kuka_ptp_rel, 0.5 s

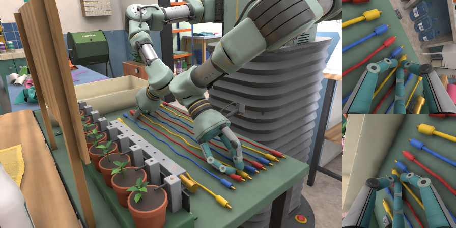R joints 89 12 -129 96 -144 126 132, 452 -234 17, 1 -76 -65, -1 65 -76, 8, tips 0 -11 147, 12 4 147, -12 5 147. L joints 87 15 -126 96 -148 130 130, 450 245 16, 0 76 -65, 0 65 76, 10, tips 0 12 147, 12 -4 147, -13 -4 147. Torso joints 329. Base. Camera 826 552 348, -51 -77 -38, -82 57 -5

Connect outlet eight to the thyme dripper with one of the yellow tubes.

R: PTP_REL {A1 -0.02, A2 0.05, A3 -0.03, A4 -0.09, A5 -0.01, A6 -0.08, A7 -0.06}
R: GRIP(0.0)
R: SET_thumb({thumb_x 0.0, thumb_y 0.2, thumb_z 0.2})
R: SET_index({index_x -7.2, index_y -4.3, index_z -0.4})
R: SET_middle({middle_x 7.0, middle_y -4.2, middle_z -0.6})
L: PTP_REL {A1 -0.13, A2 -0.13, A3 0.01, A4 -0.31, A5 0.14, A6 0.18, A7 0.10}
L: GRIP(0.0)
L: SET_thumb({thumb_x 0.0, thumb_y -0.4, thumb_z 0.2})
L: SET_index({index_x -6.5, index_y 4.5, index_z 0.2})
L: SET_middle({middle_x 6.5, middle_y 4.4, middle_z -0.1})
